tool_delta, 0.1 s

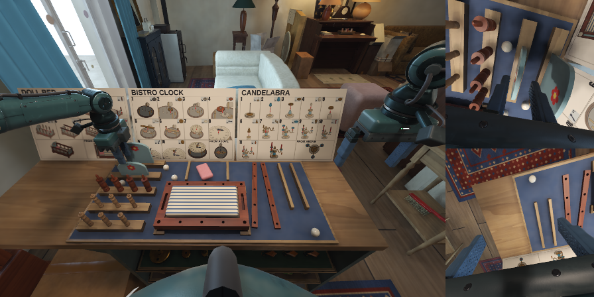R 331 291 288, 0 100 0, -100 0 2, 110. L -344 429 445, 0 100 0, 0 0 100, 30. Base. Head 0 41. Camera 556, 0 66 75, 100 0 0

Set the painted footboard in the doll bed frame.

R500500500500500500500 L496500513500500500500 B500500500 E499499
